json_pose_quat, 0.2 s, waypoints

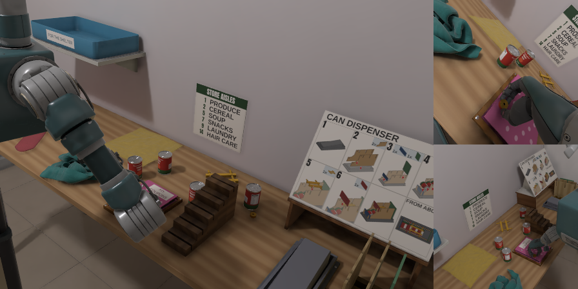R 323 0 43, 0 1 -100, 89 45 0, 13, tips 9 33 123, 24 62 125, 5 61 125, -10 42 56, -22 42 51. Base. Camera -227 -974 861, 63 62 -47, 73 -68 10
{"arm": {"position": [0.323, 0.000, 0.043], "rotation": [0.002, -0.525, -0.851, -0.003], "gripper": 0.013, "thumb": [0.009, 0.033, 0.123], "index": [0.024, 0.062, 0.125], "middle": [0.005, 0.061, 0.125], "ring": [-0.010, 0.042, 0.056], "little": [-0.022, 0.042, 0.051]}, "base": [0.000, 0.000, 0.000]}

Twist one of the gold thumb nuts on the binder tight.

{"arm": {"rotation": [0.002, -0.526, -0.851, -0.002], "gripper": 0.000, "thumb": [0.018, 0.049, 0.118], "index": [0.022, 0.054, 0.123], "middle": [0.005, 0.053, 0.122], "little": [-0.021, 0.042, 0.051]}}
